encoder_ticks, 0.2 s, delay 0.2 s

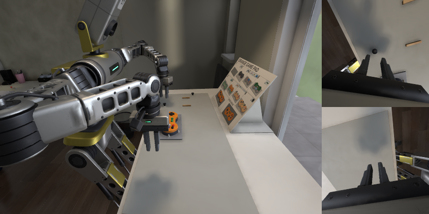R joints 112 79 -110 138 -86 88 -32, 292 -277 122, 0 0 -100, -100 1 0, 17. L joints 110 76 -119 138 -94 80 -59, 292 267 79, 0 -1 -100, 86 -51 1, 32. Torso joints 385. Base. Camera 375 -712 470, -10 90 -43, 99 8 -7
3318,2947,797,3615,1066,3048,1689,17,3294,2913,697,3617,977,2954,1371,32,385,0,0,2048

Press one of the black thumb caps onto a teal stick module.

3318,2947,797,3615,1066,3048,1690,17,3250,2913,674,3605,922,2920,1369,32,385,0,0,2048
